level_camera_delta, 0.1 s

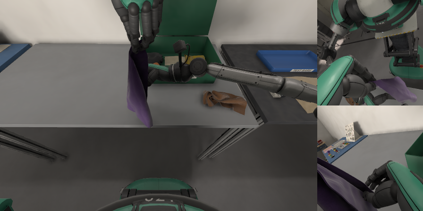R -86 306 306, -76 46 -45, -51 1 86, 10, tips 15 34 125, 21 59 125, 4 59 125, -13 59 122, -28 62 109. L -51 139 271, -3 100 5, -60 -6 79, 0, tips 14 -42 125, 21 -52 126, 4 -50 126, -13 -47 122, -28 -49 110. Base. Head 0 46. Camera 472, 0 81 59, 100 0 0

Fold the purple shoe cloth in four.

R500500500500500500501t500500500i500500500m500500500r500500500l500499500 L500500500t502484494i499510496m501506497l500500500 B500500500 E500499
